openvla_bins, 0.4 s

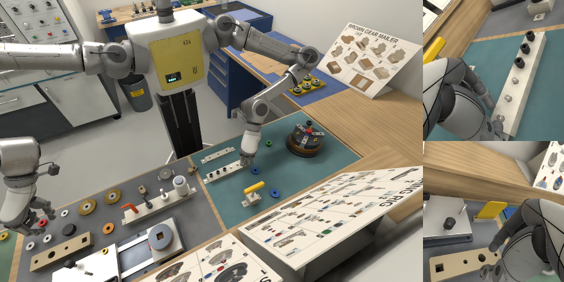R -495 245 575, 7 66 75, -28 73 -62, 10, tips 16 33 135, 17 71 136, 7 47 81, -11 43 71. L 145 84 844, 7 65 75, 28 -74 61, 8, tips 17 -33 123, 18 -69 124, 7 -47 80, -11 -44 71. Camera 732, -6 -66 -75

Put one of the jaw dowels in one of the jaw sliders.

128 128 128 128 128 128 26 128 128 128 128 128 128 128 128 128 128 128 128 129 134 135 128 128 128 21 128 128 128 128 128 128 128 128 128 128 128 128
